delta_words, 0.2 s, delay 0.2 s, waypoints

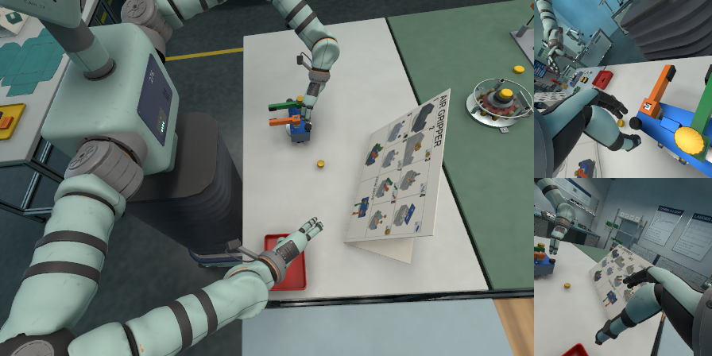R -1 628 177, 12 85 51, 87 -34 36, 81, tips 13 -10 103, 18 89 104, 3 90 105. L 57 721 607, 0 100 2, 37 -1 93, 41, tips 13 -13 104, 18 -66 106, 4 -66 105. Base. Camera 1714, -10 88 46, 99 12 0

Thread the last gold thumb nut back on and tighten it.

R left 1 L right 21 down 18 near 78 tipnear 1 ccw 38 open 1t500501500i500500499m500500500 B500500500
